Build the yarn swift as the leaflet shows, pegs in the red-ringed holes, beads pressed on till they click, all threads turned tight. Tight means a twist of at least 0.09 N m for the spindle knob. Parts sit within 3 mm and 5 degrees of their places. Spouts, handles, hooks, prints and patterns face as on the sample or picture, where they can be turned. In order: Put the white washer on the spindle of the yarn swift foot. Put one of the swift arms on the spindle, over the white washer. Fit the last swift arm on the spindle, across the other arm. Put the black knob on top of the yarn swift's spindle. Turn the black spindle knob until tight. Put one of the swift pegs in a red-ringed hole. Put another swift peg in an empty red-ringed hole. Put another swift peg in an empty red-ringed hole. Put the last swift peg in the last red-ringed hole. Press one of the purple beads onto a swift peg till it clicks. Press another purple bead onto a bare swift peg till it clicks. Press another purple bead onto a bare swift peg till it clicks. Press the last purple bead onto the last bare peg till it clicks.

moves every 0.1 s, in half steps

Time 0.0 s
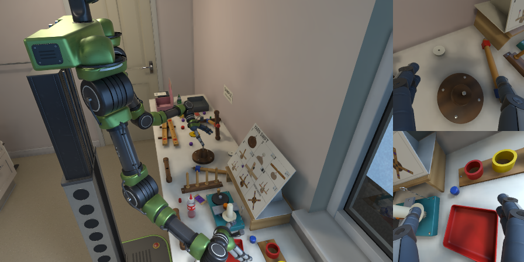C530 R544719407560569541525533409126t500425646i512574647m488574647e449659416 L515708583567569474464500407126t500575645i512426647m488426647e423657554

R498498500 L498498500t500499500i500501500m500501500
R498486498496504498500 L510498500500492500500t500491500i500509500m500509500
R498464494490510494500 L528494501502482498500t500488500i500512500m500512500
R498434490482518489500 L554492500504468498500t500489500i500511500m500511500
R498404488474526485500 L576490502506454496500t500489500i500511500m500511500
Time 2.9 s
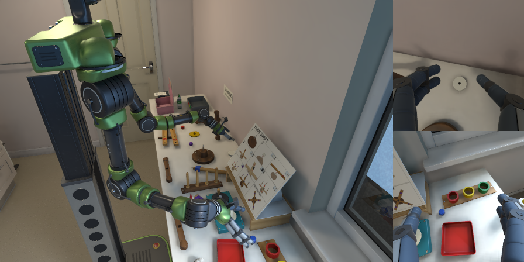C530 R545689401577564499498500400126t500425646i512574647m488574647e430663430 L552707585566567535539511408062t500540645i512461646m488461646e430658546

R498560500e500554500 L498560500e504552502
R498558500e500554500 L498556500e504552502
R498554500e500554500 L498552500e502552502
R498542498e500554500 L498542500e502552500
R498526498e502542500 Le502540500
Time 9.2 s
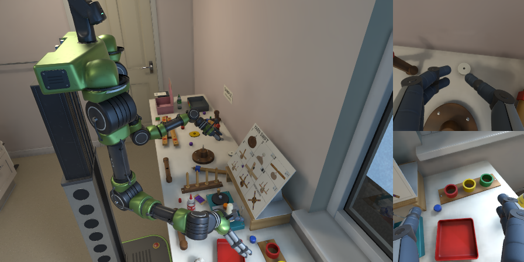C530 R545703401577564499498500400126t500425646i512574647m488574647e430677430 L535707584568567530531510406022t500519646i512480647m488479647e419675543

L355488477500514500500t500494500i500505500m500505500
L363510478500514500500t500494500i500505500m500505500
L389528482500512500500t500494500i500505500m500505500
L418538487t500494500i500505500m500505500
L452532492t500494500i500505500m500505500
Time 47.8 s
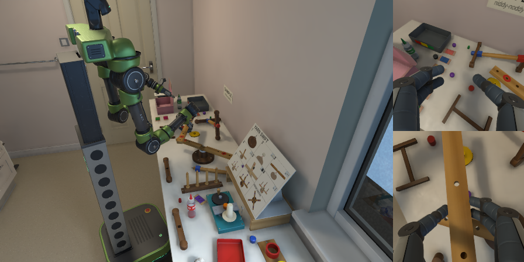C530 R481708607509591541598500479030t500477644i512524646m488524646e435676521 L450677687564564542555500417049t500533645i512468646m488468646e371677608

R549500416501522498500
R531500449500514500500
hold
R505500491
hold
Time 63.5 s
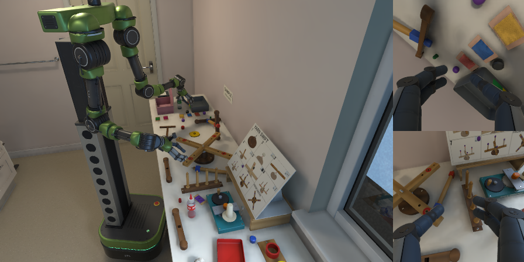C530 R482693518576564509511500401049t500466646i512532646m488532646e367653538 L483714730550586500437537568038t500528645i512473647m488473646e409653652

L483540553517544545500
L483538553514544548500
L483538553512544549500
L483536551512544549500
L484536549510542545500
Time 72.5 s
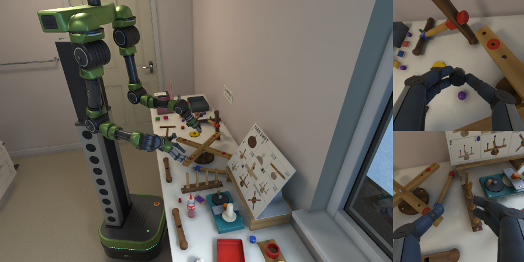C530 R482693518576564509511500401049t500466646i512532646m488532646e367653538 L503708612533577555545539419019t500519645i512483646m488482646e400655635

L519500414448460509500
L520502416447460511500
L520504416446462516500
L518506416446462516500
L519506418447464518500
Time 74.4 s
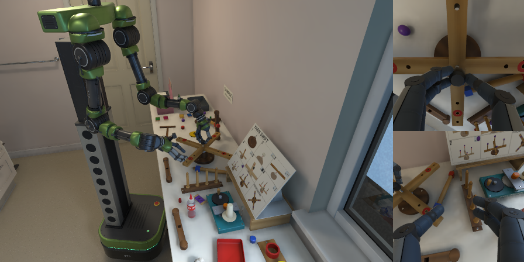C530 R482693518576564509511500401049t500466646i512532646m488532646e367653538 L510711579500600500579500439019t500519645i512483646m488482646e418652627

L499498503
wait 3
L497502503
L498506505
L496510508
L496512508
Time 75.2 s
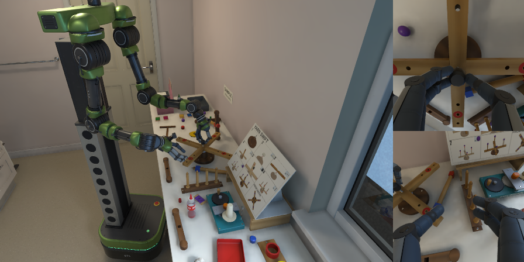C530 R482693518576564509511500401049t500466646i512532646m488532646e367653538 L510712580500600500579500439019t500519645i512483646m488482646e418652627

L496512506
L497514503t500487496i500514495m500511496
L498514501
L498514501
L498514501
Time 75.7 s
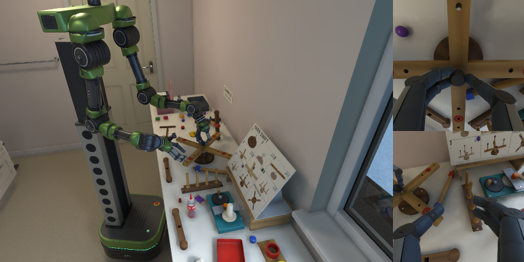C530 R482693518576564509511500401049t500466646i512532646m488532646e367653538 L510715581500600500579500439019t500520645i512484646m488482646e418652628

L498516501
L497512503
L497508503
L497498503
hold
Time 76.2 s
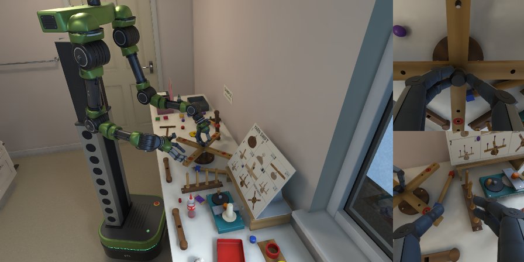C530 R482693518576564509511500401049t500466646i512532646m488532646e367653538 L510716580501600500579499439019t500520645i512484646m488483646e418652627

hold
hold
hold
hold
L496500501500516500500
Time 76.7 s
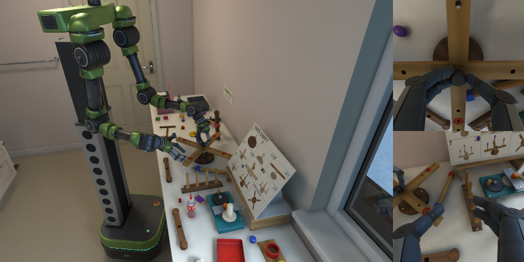C530 R482693518576564509511500401049t500466646i512532646m488532646e367653538 L510716580501600500579500439019t500520646i512484646m488483646e418652628

L496500501500536500500
L496500501501572502500t500486495i500512495m500509497
L496500501501602502500
L496500501498624501500
L496500501498632501500
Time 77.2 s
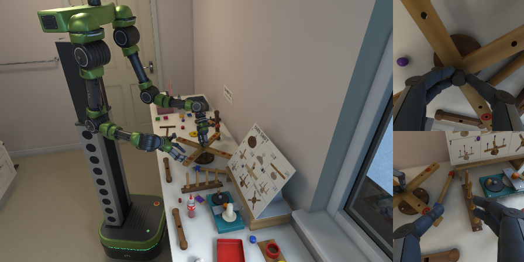C530 R482693518576564509511500401049t500466646i512532646m488532646e367653538 L510716580500600501531501405019t500521645i512485646m488483646e423651627

L496500501498636501500
L496500500498636501500
L496500500499636503500
L494498502499636503500
L494498502499636503500
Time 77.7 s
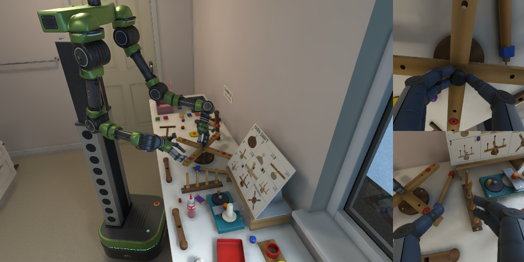C530 R482693518576564509511500401049t500466646i512532646m488532646e367653538 L510716580501600500439501421019t500520645i512484646m488483646e438644623

L494500502501636502500
L494498502501636502500
L493498503501628502500
L493498503501592504500
hold
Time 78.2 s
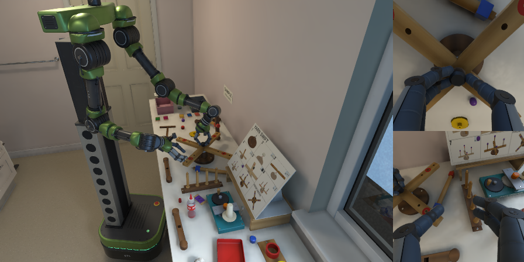C530 R482693518576564509511500401049t500466646i512532646m488532646e366653539 L509716580500600500400500494019t500519645i512483646m488482646e450634615

L495498504501518502500
hold
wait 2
L497498503500500500500
hold
hold
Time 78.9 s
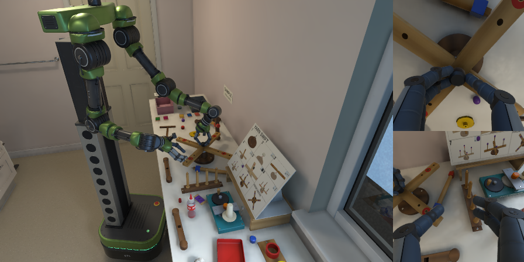C530 R482693518576564509511500401049t500466646i512532646m488532646e366653539 L509716580500600500400500500019t500519645i512483646m488482646e452633613

hold
L496498501500494500500t500492497i500508497m500506498
L496500501500486500500t500499500i500502500m500501500
L497500503500468500500t500501500i500499500m500499500
L497500503499446498500t500503500i500498500m500498500
L499500503499416498500t500504500i500497500m500497500
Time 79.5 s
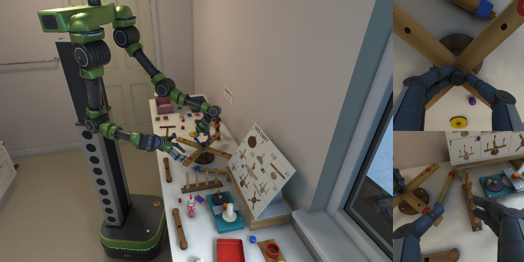C530 R482693518576564509511500401049t500466646i512532646m488532646e366653539 L509716580500600500401500485023t500521645i512481646m488480646e450634615

L499500503500392500500t500505500i500495500m500496500
L501500502500374500500i500494500m500495500
L498498501498368501500i500495500m500497500
L498498501497366499500i500498500
L498498501497368499500
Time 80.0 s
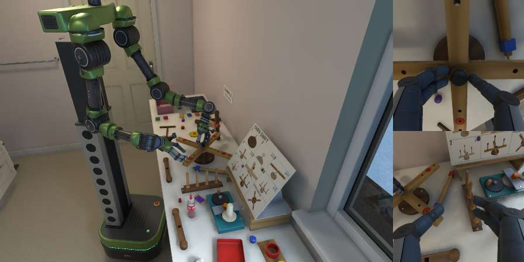C530 R482693518576564509511500401049t500466646i512532646m488532646e366653539 L510717581500600501446501416033t500526645i512475646m488475646e439644623

L497498499497368499500
L498498501497368499500
L498498501497368499500
L498498501497370499500
L498498501497372499500
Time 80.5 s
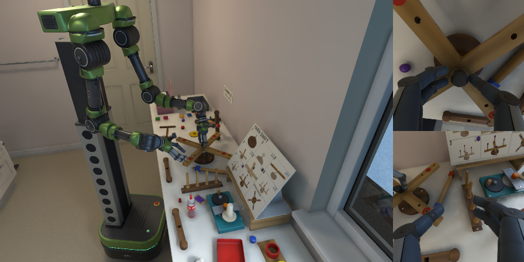C530 R482693518576564509511500401049t500466646i512532646m488532646e367653538 L510717581499600501537501407033t500526645i512475646m488475646e423651627

L498498501497378499500
L499498498497410497500
L501496497499450496500
L499498498
hold
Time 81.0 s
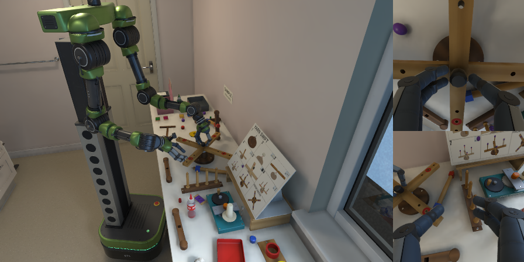C530 R482693518576564509511500401049t500466646i512532646m488532646e367653538 L510717581500600500582500442033t500526645i512475646m488475646e418652627

hold
hold
Lt500495500i500505500m500504500
L496498501500502500500
L498498501500506500500m500504500
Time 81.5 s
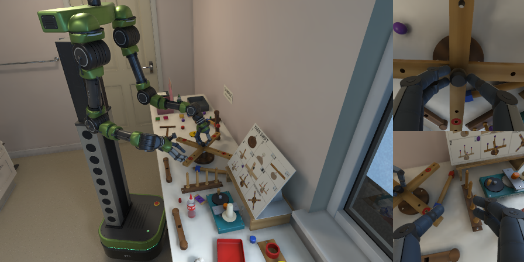C530 R482693518576564509511500401049t500466646i512532646m488532646e367653538 L510717581501600500582500442027t500523646i512479646m488478646e417652627

L498500501500510500500t500501500i500505500m500504500
L498500501500522500500t500501500i500505500m500504500
L496500501500540500500m500504500
L496498501500572500500i500499500m500504500
L498498501500602500500i500499500m500504500
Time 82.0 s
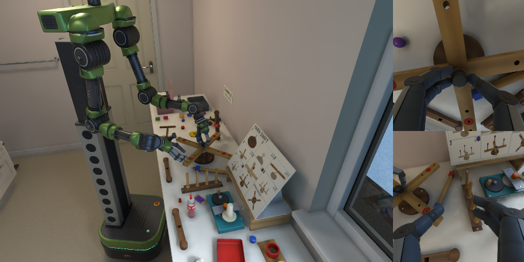C530 R482693518576564509511500401049t500466646i512532646m488532646e367653538 L510717581500600501562500422025t500524646i512482647m488483646e419652628

L500498500500622500500m500505500
L499498498498634501500m500505500
L499498498498638501500t500494498i500504499m500503499
L499498498498640501500t500489496i500508497m500506497
L499498498498640501500t500484494i500512496m500510495
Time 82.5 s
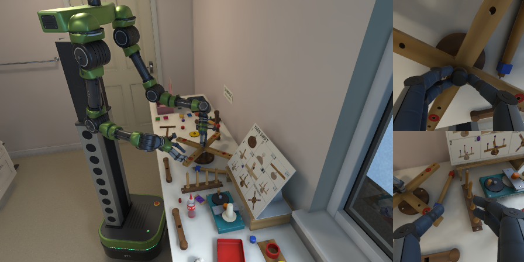C530 R482693518576564509511500401049t500466646i512532646m488532646e367653538 L510717581501600501471501404021t500522645i512483646m488485646e432647625

L497496499498640501500t500486495
L497496499498640501500m500511496
L497496499500640500500
L496496500501640502500
L496496500503634501500i500511496
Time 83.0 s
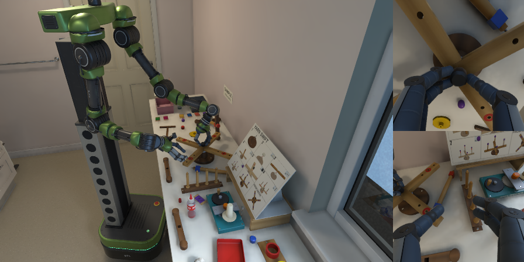C530 R482693518576564509511500401049t500466646i512532646m488532646e366653539 L510717581501600499404501473019t500521644i512483646m488485646e448637618

L493494498503600501500
hold
hold
L494496500
hold
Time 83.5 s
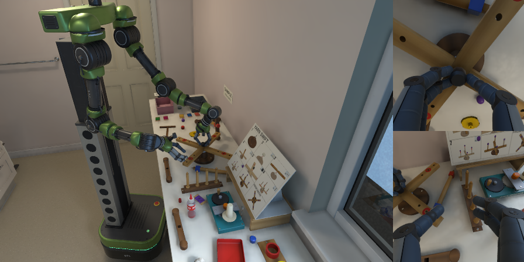C530 R482693518576564509511500401049t500466646i512532646m488532646e366653539 L510717581500600499400500506019t500520644i512482646m488484646e452633613

Lt500489497i500513496m500513495
L496496500500500500500
hold
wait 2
L496498500502496499500t500493497i500509497m500509497
L493496498502488499500t500498499i500502499m500502499
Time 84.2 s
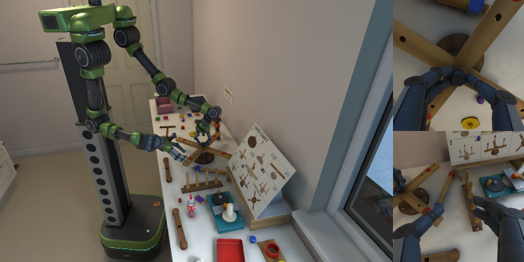C530 R482693518576564509511500401049t500466646i512532646m488532646e366653539 L510717581500600499400500506020t500520645i512482647m488484646e452633613

L493496498502470499500t500501500i500499500m500499500
L495498498502448499500t500502500i500498500m500498500
L497498499502416499500t500504500i500497500m500498500
L500500500502390499500t500505500i500495499m500496499
L499500503500372500500t500503500i500495499m500495499
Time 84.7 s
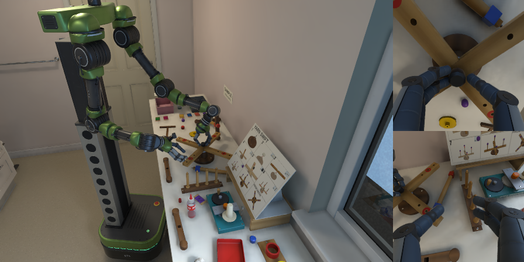C530 R482693518576564509511500401049t500466646i512532646m488532646e366653539 L509717580500600500406500465028t500524645i512478647m488478647e448636617

L500500504500366500500i500496500m500495499
L499500503497364499500i500499500m500497500
L499498503497364499500m500499500
L498498501497364499500m500501500
L498498501497362499500
